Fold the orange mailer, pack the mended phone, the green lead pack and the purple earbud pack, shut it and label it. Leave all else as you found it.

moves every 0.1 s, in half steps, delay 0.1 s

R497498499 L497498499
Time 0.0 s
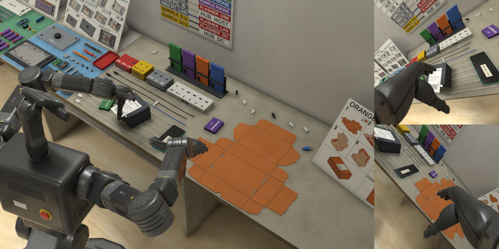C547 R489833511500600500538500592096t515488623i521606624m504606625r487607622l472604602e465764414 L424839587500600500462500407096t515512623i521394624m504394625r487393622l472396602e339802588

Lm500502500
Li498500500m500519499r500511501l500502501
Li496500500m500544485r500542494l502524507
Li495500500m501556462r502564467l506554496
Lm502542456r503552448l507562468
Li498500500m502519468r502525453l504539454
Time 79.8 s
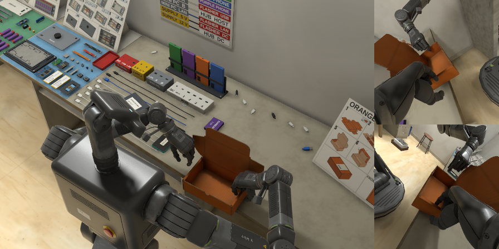C547 R535866495493600505418491557014t515526623i516567625m506543573r490540565l479539559e552817406 L483859532507600495418509556013t515474623i516435624m507457573r490460565l478461559e387832538

R488502497498500495500t500496501i500505501m500500501r500500501l500500501 L534506454502500504500t499504501i499495501m500500502r500500501l500500501
R489504496496500495500 L532520458502502505500t500503501m500500501
R489506496495500493500i499505501 L518534470505502507500
R489506496 L504544485505500507500
R489510496498500496500 L496546495i500499500
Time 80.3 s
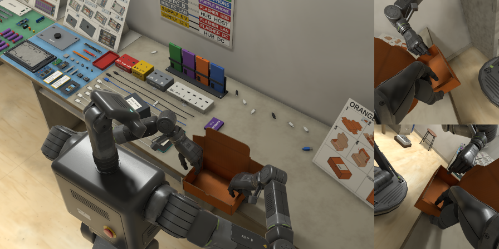C547 R533868494498600502417497556018t515524624i515570625m506543574r490540566l478539560e552817406 L489863523502600498418503556018t515476624i515431625m506457574r490460566l478461560e395834536

R494514496 L495540498
R497510497 L496526500
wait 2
Rm500500501
Rt500501500 Lt500499500
Rt500505500i500495500 Lt500495500i500504500
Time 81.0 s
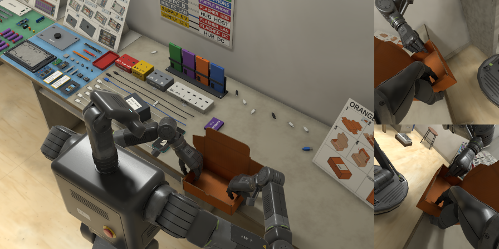C547 R532870494498600501417498556018t515524624i515570625m506543573r490540566l478539560e551817406 L489870523502600499417502556019t515477624i515430625m506457574r490460566l478461560e395836534

R498502501
Rt500505500i500495500 Lt500495500i500504500
Rt500504500i500495500 Lt500496500i500504500
Rt500504500i500495500 Lt500496500i500504500
Ri500495500 Lt500496500i500504500
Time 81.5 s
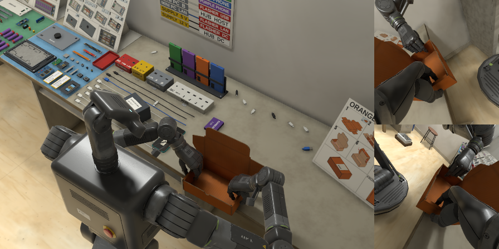C547 R532870494498600501417498556009t515530624i515564626m506543573r490540566l478539560e551817406 L489870523502600499417502556010t515471624i515435625m506457573r490460566l478461560e395836534

Rt500504500i501495500 Lt500496500i500504500
Rt500504500i501495500 Lt500496500i500505500
Rt500504500i501495500 Lt500496500i500505500
Rt499504500i500495500 Lt499500500i501505500
Rt500501499i500498499 Lt500501500i501505500
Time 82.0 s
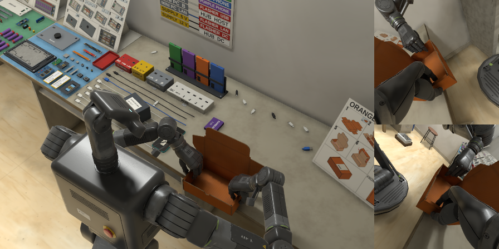C547 R532870494498600501417498556001t515534625i516557626m506543573r490540566l478539560e551817406 L489870523502600499417502556002t515466625i516441625m506457574r490460566l478461560e395836534

Rt500507498i501493497m499500500r500500499l501500499 Li501505500
Rt501512496i502488495m500500497r500500497l501500497 Lt500497499i500501499
Rt501515495i502486494 Lt501492498i501506498m500500499r500500499l501500499
Ri502487495m500500497r500500497 Lt501487496i502511495m500500497r500500497l501500497
Rm500500497r500500497l501500497 Lt501485495i502514494
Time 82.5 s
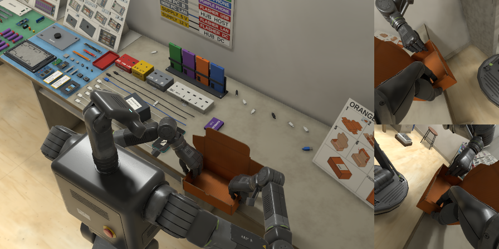C547 R532870494498600501417498556000t515536624i516555625m506544571r490540564l479539557e551817406 L489870523502600499417502556000t515466624i516444625m506456573r490460566l479461559e395836534

Rm500500497 L498502501i502513495m500500497r500500497
Rm500500497r500500497 Lm500500497r500500497l501500498
Rm500500497r500500497l500500498 Lm500500497l501500498
R498500501 Lm500500497r500500497l500500498
Rm500500497r500501497l500501498 L498502501t501487496m500500497r500500497l500500498
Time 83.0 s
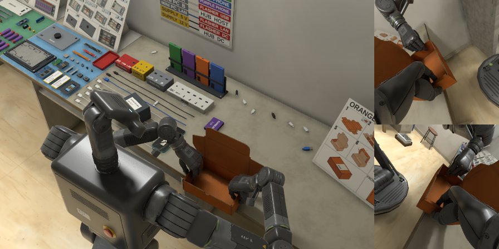C547 R532870494498600501417498556000t515536624i516555625m506544566r491540559l479539554e551817406 L489870523502600499417502556000t515464624i517445625m506456568r490460561l479460555e395836534

R498502501
Lm500500497r500499497l500499498
Rm500501498r499501499l500501499
hold
Lm500499498r499499499l500499498
Rr500501499l500501499
B501501498
Lr500498499 B504504488
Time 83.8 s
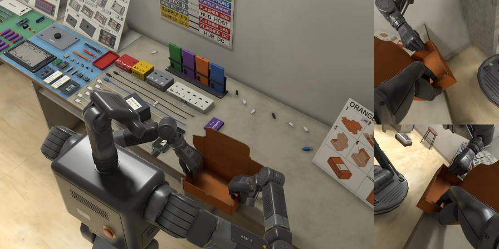C547 R532870494498600501417498556000t515536624i516555625m506545563r490542557l479541551e551817406 L489870523502600499417502556000t515464624i517445625m506455563r490459557l478459551e395836534

B509509471
B516514454
B520518442
B522520436
B521520438
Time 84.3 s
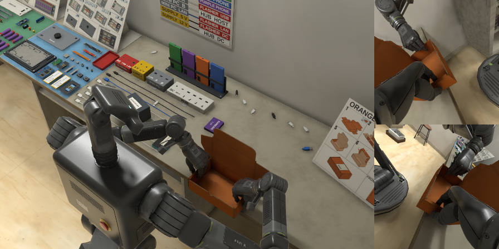C547 R536870489499600502425498566000t515536624i516556625m506545563r490542556l478542551e545818401 L497870524502600499424502565000t515464624i517445625m506455563r490457556l478459551e404836546

B518517448
B512511464
L500502496 B506505483
hold
hold
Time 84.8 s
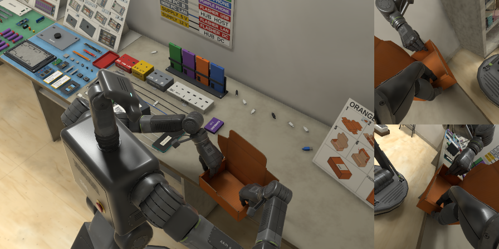C547 R541870485499600501436498577000t515536624i516556625m506545563r490542556l478542551e535818394 L507870525501600498436502577000t516465624i517445625m506455563r490457556l478459551e420836560

hold
hold
hold
R503498527 L506498528
R510498552 L510500552
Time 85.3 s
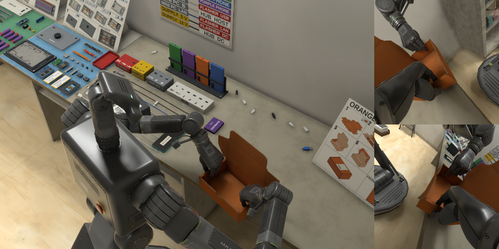C547 R541870484499600502436498577000t515536624i516556625m506545563r490542556l478542551e535818394 L507870524501600499436502577000t515465624i517445625m506455563r490457556l478459551e419836560

R512498571 L514500572
R514498571500502500500 L514500571500502500500
R511498569 L514500572
R512500567 L513500569
R511500565 L512500567
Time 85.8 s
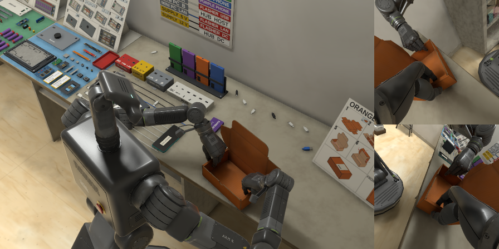C547 R544870499498600502437498577000t515536624i516555625m506545563r490542556l478542551e538821409 L511870539501600498436502577000t515464624i517445625m506455563r490457556l478459551e421832564

R512498567 L513500569
R512498567 L514500571500502500500
R512498567499502498500 L515500568
R511498565 L514500566
R510498561 L512500562
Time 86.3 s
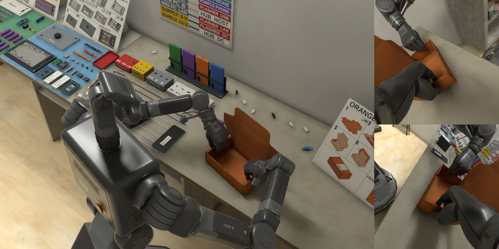C547 R547870515498600501437498578000t515536624i516555625m506545563r490542556l478542551e539822427 L514870556501600498437502578000t515464624i517445625m506455563r490457556l478459551e426827568

R505498541 L507500541
hold
hold
hold
hold
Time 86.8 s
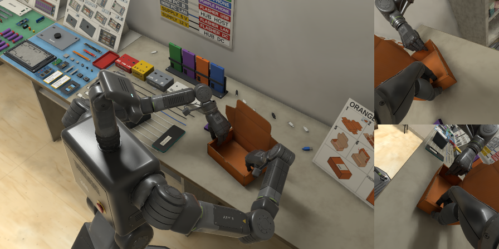C547 R549870524499600501437498578000t515536624i516555625m506545563r490542556l478542551e538821436 L516870565501600498437502578000t515464624i517445625m506455563r490457556l478459551e429824569

hold
R501498497
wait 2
Rt501506498i501493498 Lt501493498i501506498
Rt500499500i500499500 L499498498t500501500i500501500
Ri500501500 Li500499500
Rt500498500i500501500 Lt500502500i500499500
Rt500498500i500502499 Lt500502500i500498500
Rt500497500i500502499 Lt500503500i500497500
Rt500492500i499510499m500499504r500500503l500499503 Lt500508500i499489499m500501504r500502504l500500502
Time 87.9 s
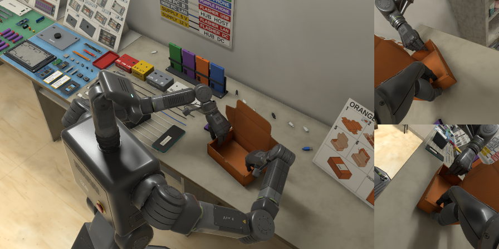C547 R549870524499600501437498578003t515534624i516558626m506545563r490542556l478542551e538821435 L516870565501600498437502578003t515467624i517443626m506455563r490457556l478459551e429824569

Rt500488500i499516499r500499504 Lt500513500i499484499l500501503
Rt500490500i499512500m500499508r500497505l501498506 Lt500517500i499482500m500501508r500502507l501502506
Ri500505501m500500505r500499506l500499504 Lt500518500i499482500m500501507l500501504
Ri500500501m500500506l500500503 Lt500519500i499483500m500500506
Rm500500504r500501503l500500502 Lt500519500i500482500m500500504r500500502l500500502
